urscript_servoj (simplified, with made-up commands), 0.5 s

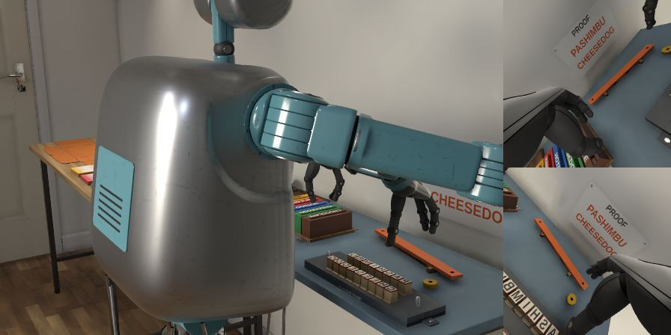R joints 82 38 -91 127 35 -85 86, 459 -101 127, 0 0 -100, 100 9 0, 96, tips 15 -12 123, 24 106 124, 7 106 126. L joints 72 60 -79 131 39 -71 64, 459 200 133, 0 0 -100, -98 21 0, 39, tips 15 -19 124, 24 -74 125, 6 -74 125. Torso joints 256. Base. Camera -457 -1026 589, 49 84 -24, 86 -51 -3
right: servoj([1.4376, 0.6599, -1.5914, 2.2087, 0.6137, -1.4890, 1.4951])
right: rq_move(0)
right: set_thumb([0.015, -0.012, 0.123])
right: set_index([0.024, 0.106, 0.124])
right: set_middle([0.007, 0.106, 0.126])
left: servoj([1.2643, 1.0532, -1.3705, 2.2891, 0.6869, -1.2305, 1.1087])
left: rq_move(150)
left: set_thumb([0.015, -0.019, 0.124])
left: set_index([0.024, -0.074, 0.125])
left: set_middle([0.006, -0.074, 0.125])
set_torso([0.256])
set_base([0.000, 0.000, 0.0000])

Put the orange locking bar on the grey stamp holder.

right: servoj([1.4386, 0.6536, -1.5916, 2.2043, 0.6153, -1.4925, 1.4951])
right: set_middle([0.007, 0.107, 0.126])
left: servoj([1.2627, 1.0580, -1.3701, 2.2866, 0.6886, -1.2225, 1.1056])
left: set_index([0.024, -0.073, 0.126])
set_base([-0.009, -0.053, -0.0167])
